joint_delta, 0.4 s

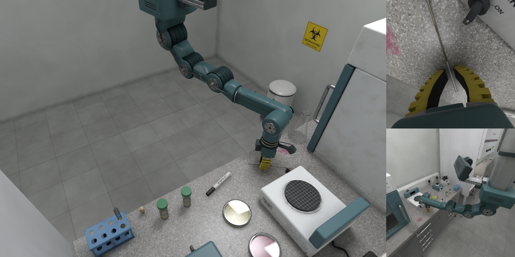R joints -5 48 28 17 0 -93 -33, 572 -13 915, 0 0 -100, 62 -79 1, 17. Torso joints 318. Base. Camera 853 -634 1739, -54 47 -70, 67 74 -2

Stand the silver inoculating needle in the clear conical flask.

R500501495502500502500492 B500500500
